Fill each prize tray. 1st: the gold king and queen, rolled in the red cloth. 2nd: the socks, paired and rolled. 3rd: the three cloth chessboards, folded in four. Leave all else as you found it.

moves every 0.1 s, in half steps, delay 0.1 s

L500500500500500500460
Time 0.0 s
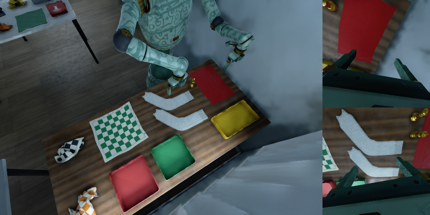C565 R523699375500600500578500563111e458612382 L623706430501600501578499562110e599672495

L490502500496508499460
R500498502 L476506500490518498460
L467510501488526496500
L466512498488528496500
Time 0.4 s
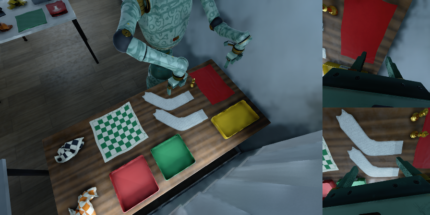C565 R523699375500600500578500563111e458612382 L620707430501600496584501555056e598674497

L464512498486528498500
L464512498486528498500
L466510498488528498500
L464510498488526498500
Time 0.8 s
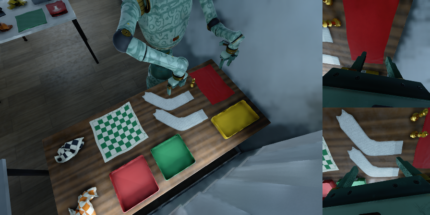C565 R523699375500600500578500563111e458612382 L612710429502599486593503536056e595679503

L464512500487526496500
L464512500487528496500
L464510498486528498500
L464510498486528498500
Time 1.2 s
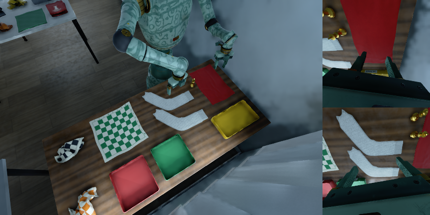C565 R523699375500600500578500563111e458612382 L603713429500597475599503513056e593684510

L464512498488528498500
L464512498488528498500
L464510500486526498500
L464510500486526498500
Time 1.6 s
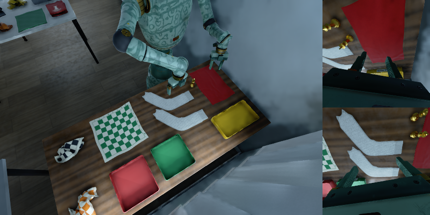C565 R523699375500600500578500563111e458612382 L595715428496594466600502492056e591687515

L475508502490520496500
L491504505
hold
L505500507500500502500
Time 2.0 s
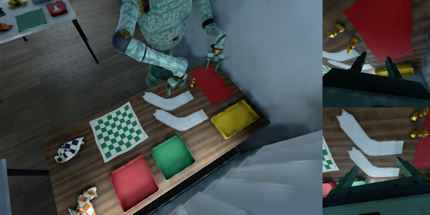C565 R523699375500600500578500563111e458612382 L591716428494593463599499483056e590688517

hold
hold
Le484506497
Le461514491
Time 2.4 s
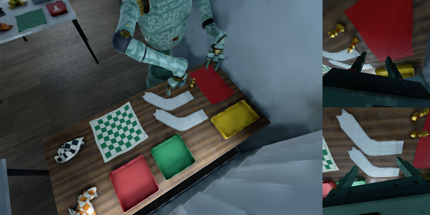C565 R523699375500600500578500563111e458612382 L592716428494593463599500483056e589688517

Le446518485
L496500497e452514486
Le471508491
hold
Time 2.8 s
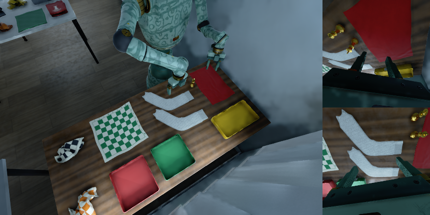C565 R523699375500600500578500563111e458612382 L592716428493593463599500483056e580691515

hold
hold
hold
B500499500
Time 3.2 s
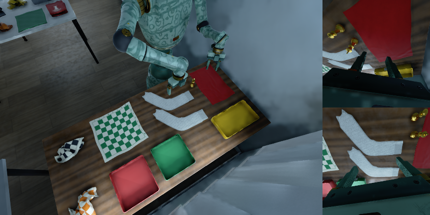C565 R523699375500600500578500563111e458612382 L592717428493593463599500483056e580691514

B501491500
B502478500
B503467500
B503461499
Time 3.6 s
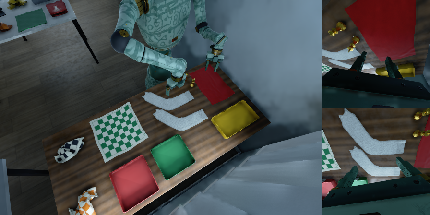C565 R518698370500600499578501563111e452612376 L586717423493593463599500483056e574691509

B503462499
B503470500
B502484500
hold
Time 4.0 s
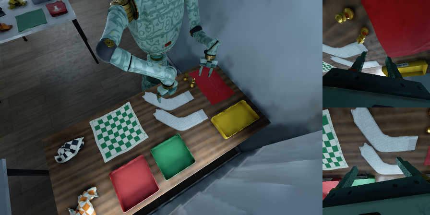C565 R507699360500600500578500563111e443612367 L576716413494593463599500483056e565691500

hold
hold
hold
hold
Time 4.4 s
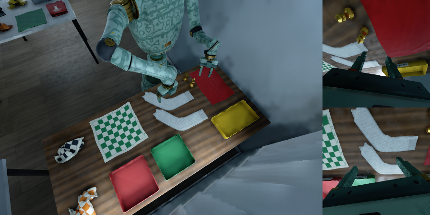C565 R508698361500600499578500563111e443612367 L577716414493593463598500483056e565691500

hold
hold
L492506511493512503500
L482512521489524506500
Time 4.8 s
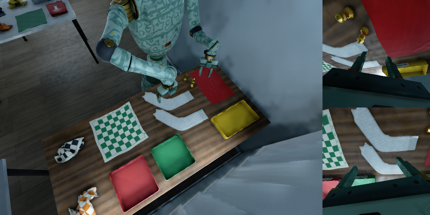C565 R508699361500600500578500563111e443612367 L576717415491592462598501479056e565692501

L479516527487528508500
L480516525486528510500
L480514525488528510500
L480514525488528508500
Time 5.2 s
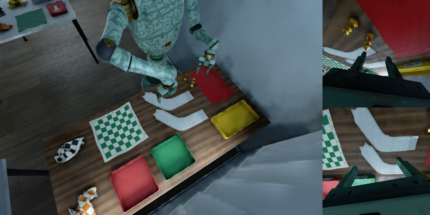C565 R508699361500600500578500563111e443612367 L572721420477587457591504459056e567693511

L479516527487528508500
L481516527486528510500
L481516527488528510500
L479514527488528508500e496502524
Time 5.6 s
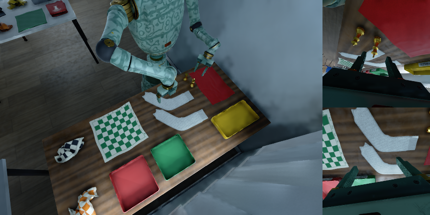C565 R508699361500600500578500563111e443612367 L567724426461581455580505440056e567693518

L479514527487528508500e492502521
L479516527486528510500
L479516529486528510500
L481514529488528508500
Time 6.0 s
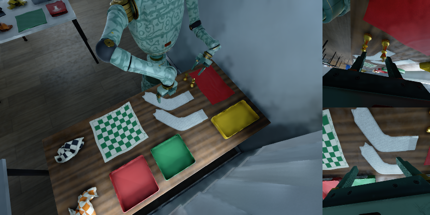C565 R508699361500600500578500563111e443612367 L563727432447573457565503424056e567694522

L481514529488528508500
L481514527488528508500
L489508516493516505500
L495502505498506502500
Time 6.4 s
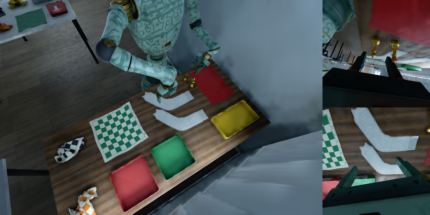C565 R508699361500600500578500563111e443612367 L559730437436567462551500414056e568693524

hold
hold
L523500471
L544500445e521492435
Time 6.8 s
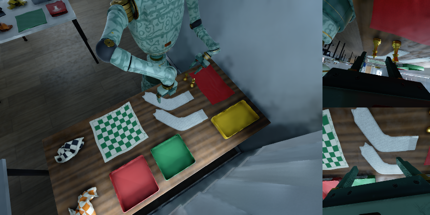C565 R508699361500600500578500563111e443612367 L560730436436567463550500413056e568693524

L545498437
L535500447
L522500463
L509502473
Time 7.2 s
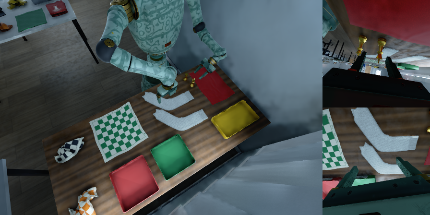C565 R508699361500600500578500563111e443612367 L568731424435567463550500413056e572691510

L493512479
L477526480
L463538480
L457544481
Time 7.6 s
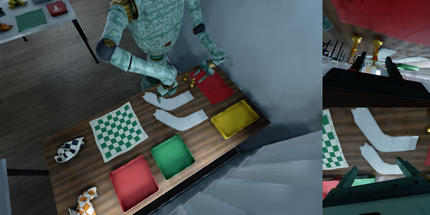C565 R508699361500600500578500563111e443612367 L566735419435567463550500413056e571690505

L470530487
hold
hold
hold
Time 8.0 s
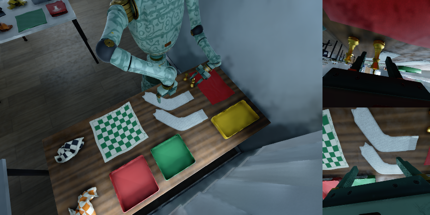C565 R508699361500600500578500563111e443612367 L561740417436567463550500413056e567691502

hold
L500498500500500500492
hold
L500500502500500500492
L500500502
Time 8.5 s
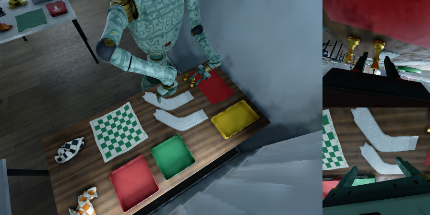C565 R508699361500600500578500563111e443612367 L561740417436567463550500413040e567691502

L500500500500500500492
L500498500
L500498500500500500492
hold
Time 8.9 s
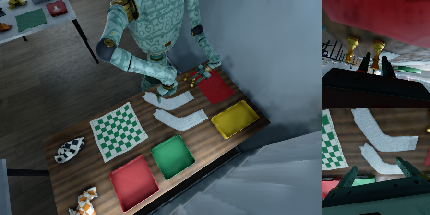C565 R508699361500600500578500563111e443612367 L561740417436567463550500413024e567691502

L500500502500500500492
hold
hold
hold
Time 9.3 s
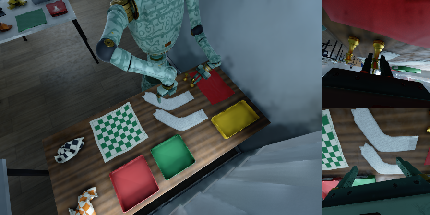C565 R508699361500600500578500563111e443612367 L561740417436567463550500413022e567691502

L513480504504500490492
L527462509509500483500
L533470510514500476500e522494504
L531488509516500474500e517494495
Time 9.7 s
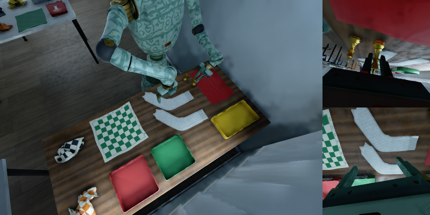C565 R508699361500600500578500563111e443612367 L565735418442574466550500414022e570690504

L531496509517500472500e515492492
L531498509517500470500
L529498509517500470500
L527498509517500470500
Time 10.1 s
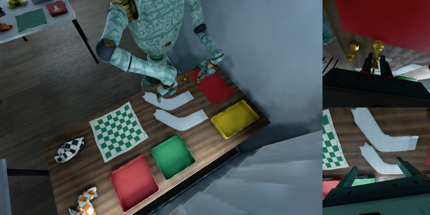C565 R508699361500600500578500563111e443612367 L572734420462590478550500414022e574688502

L527500509517500470500
L527500509517500472500
L525498508517500472500
L523498508517500470500
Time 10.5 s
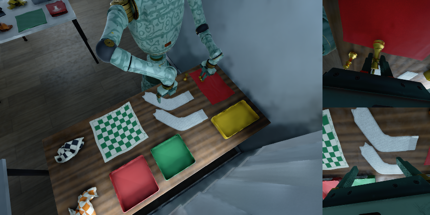C565 R508699361500600500578500563111e443612367 L578734422479597488550500414022e576687499

L519500509517502470500
L517500509517500470500
L515500507517500470500
L515500507517500472500
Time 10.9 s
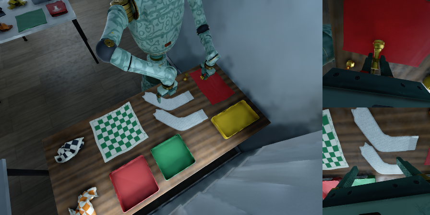C565 R508699361500600500578500563111e443612367 L582734423504600502550500413022e576685494

L513502506517500472500
L511506506517500470500
L511510506517500470500
L511514508517500470500
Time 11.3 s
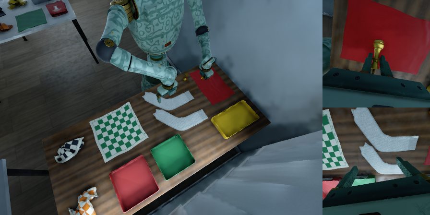C565 R508699361500600500578500563111e443612367 L585735424523596513550500414022e574684490

L511518508517500470500
L509520506517500470500
L510520504517500472500
L507522505517500472500
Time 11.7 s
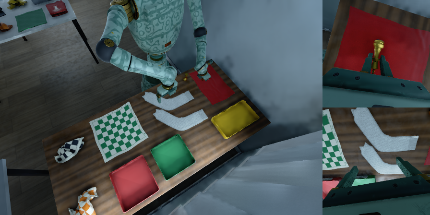C565 R508699361500600500578500563111e443612367 L587740426545585527550500414022e569682482

L507524505517500470500
L505524505515500472500
L504512503509500483500
hold
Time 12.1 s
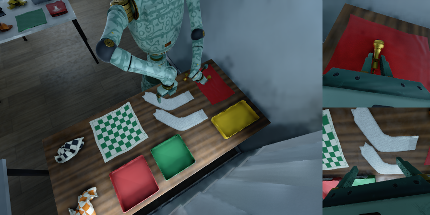C565 R508699361500600500578500563111e443612367 L589744426560572535550500414022e562679474

L500500500
hold
hold
hold
hold
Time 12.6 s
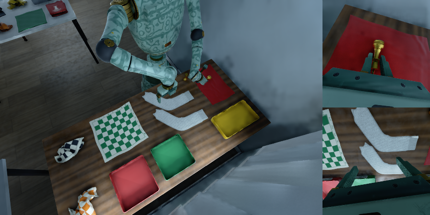C565 R508699361500600500578500563111e443612367 L589745426560572535550500414022e562679474

L500498502
hold
hold
L500504502
L500510502
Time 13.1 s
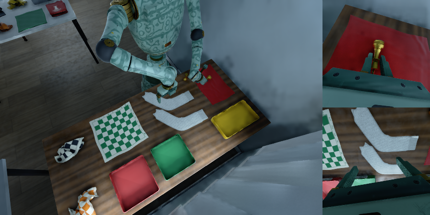C565 R508699361500600500578500563111e443612367 L589745426560572535550500414022e562679474

L500512500
L498510500
hold
hold
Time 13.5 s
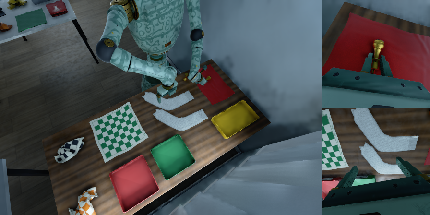C565 R508699361500600500578500563111e443612367 L589747426560572535550500414022e562679473

hold
L500500500500500500518
hold
hold
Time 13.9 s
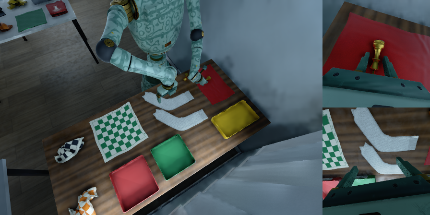C565 R508699361500600500578500563111e443612367 L589747426560572535550500414040e562678473

hold
hold
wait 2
L485462493
L474430487498500502500
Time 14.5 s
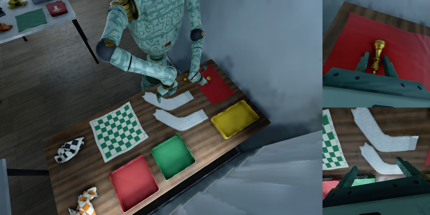C565 R508699361500600500578500563111e443612367 L588746426560572535550501414040e561679474

L475434490494500509500
L484456499489500518500
L489470506486498524500
L490476511484496526500
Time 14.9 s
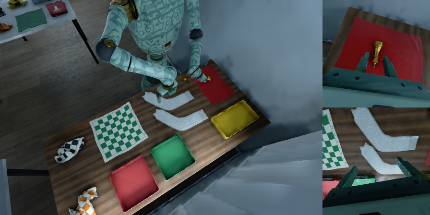C565 R508699361500600500578500563111e443612367 L584735424554578531550500414040e562682478

L488480510483496528500
L486484512483498530500
L486488512483498528500
L486490512483498528500e509512532
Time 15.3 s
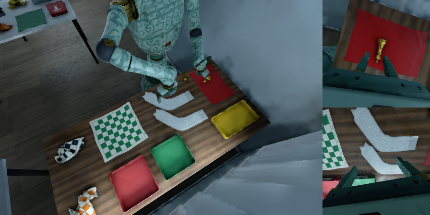C565 R508699361500600500578500563111e443612367 L581730427536591521552500415040e562687487

L484492510484494526500
L486494510482490523500
L484496511480488523500
L484496511478486523500
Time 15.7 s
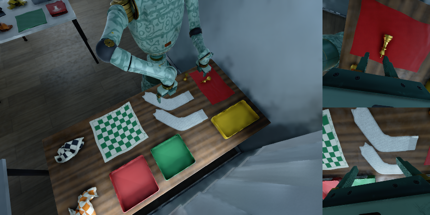C565 R508699361500600500578500563111e443612367 L578729429515599508557498418040e564690496

L484496511480486523500
L484496511480486523500
L482496511480486523500
L484494513478486521500
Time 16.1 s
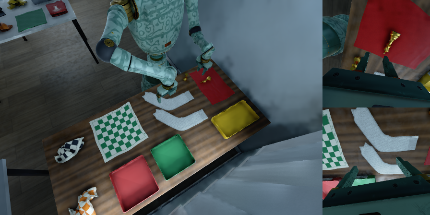C565 R508699361500600500578500563111e443612367 L574728431498600493566496425040e563693505

L484494513478486521500
L482496513480486523500
L482496511480486523500
L482494511480486523500
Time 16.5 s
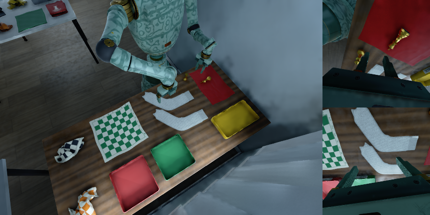C565 R508699361500600500578500563111e443612367 L571727434485597479573496432040e562695512

L484494513478488521500
L484496513478486521500
L482496513478486521500
L482496511477486516500e454504543
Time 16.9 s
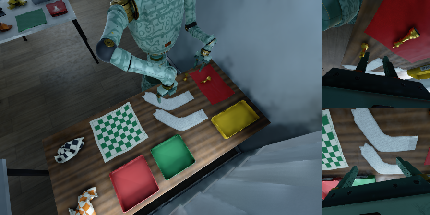C565 R508699361500600500578500563111e443612367 L567726437472587460581499441040e556696525

L484498511475484514500e442504543
L482500511474482512500
L482502511472482509500
L482504509474484510500
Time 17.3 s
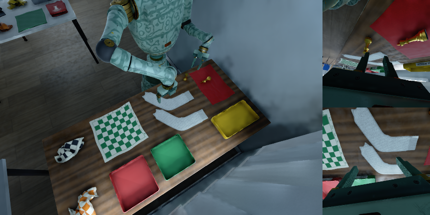C565 R508699361500600500578500563111e443612367 L563726439469576443587498450040e546697532

L480508509474484512500
L478510510474482512500
L478510510474482510500
L478510510474482510500
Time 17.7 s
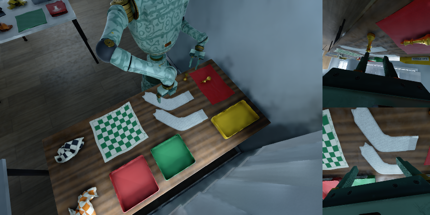C565 R508699361500600500578500563111e443612367 L559727441472559424593497464040e529694542

L478512510472482509500e440482516
L476514512472484511500e443480511
L476516512474484512500e450482508
L478514510476484510500e459484503
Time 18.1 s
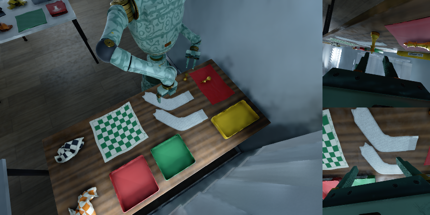C565 R508699361500600500578500563111e443612367 L554730443478542412597498475040e520691544

L487510508485488506500e475490502
Le492496501
hold
hold
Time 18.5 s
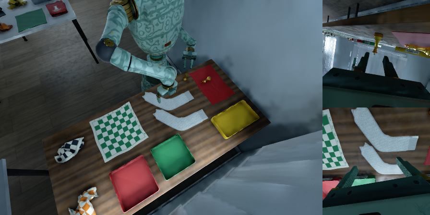C565 R508699361500600500578500563111e443612367 L551732445484531406599500483040e514688545

hold
L497508481498500500500e513508492
L494516463496500501500e523514484
L493520456494500501500e521516473
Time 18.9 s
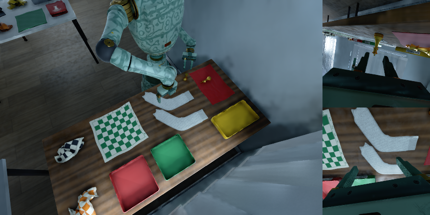C565 R508699361500600500578500563111e443612367 L550734441484529406599500483040e517690543

L491520456494500501500e521516473
L491520458494500501500e526514476
L492518462e528514478
L496512477498500500500e516508487
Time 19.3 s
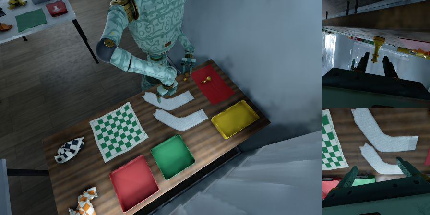C565 R508699361500600500578500563111e443612367 L549738431483524404599500483040e522693538

L497504491
hold
hold
L500500502500500500492
hold
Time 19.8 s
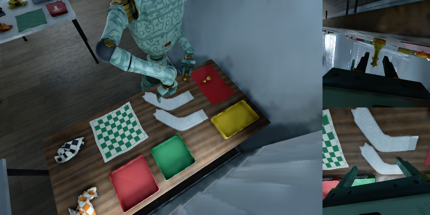C565 R508699361500600500578500563111e443612367 L548739430483524404599500483040e522693537

hold
L500498500500500500492
hold
L500500500500500500492
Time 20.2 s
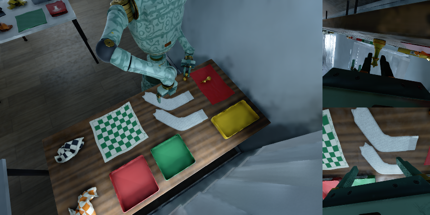C565 R508699361500600500578500563111e443612367 L548739430483524404599500483024e522693537

hold
L500500500500500500492
hold
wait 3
Le518502511
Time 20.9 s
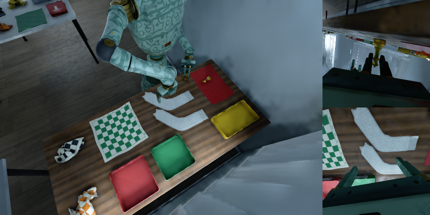C565 R508699361500600500578500563111e443612367 L549739430483524404599500483020e522693537

L502500500e548504528
Le571504536
Le577500535
Le575498527
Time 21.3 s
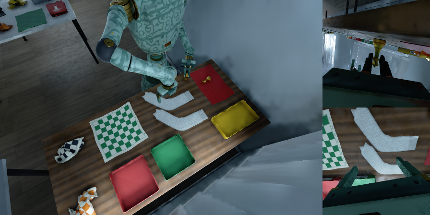C565 R508699361500600500578500563111e443612367 L549738430484524404599500483020e531694542

Le572496520
Le567494513
Le559494508
L500484500506502499500
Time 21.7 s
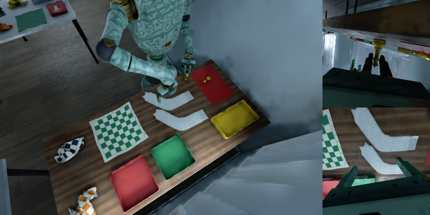C565 R508699361500600500578500563111e443612367 L549738430484524404599500483020e549693547

L500454500512502498500
L502434502515500496500e686440489
L509446508520494499500e668434465
L502500500500500500500 B500500500
